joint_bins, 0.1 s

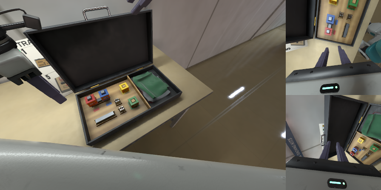R joints 112 20 -83 74 -67 60 -79, 572 81 1183, 32 70 -64, -55 -42 -72, 26. L joints 134 79 -109 131 112 -103 20, 302 320 997, 0 0 -100, -54 -84 0, 40. Torso joints 308. Base. Head 6 54. Camera 142 7 1267, 58 6 -81, 10 -100 0

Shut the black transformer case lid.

127 123 128 124 127 125 127 51 130 142 131 131 126 119 122 80 128 128 128 128 128 128
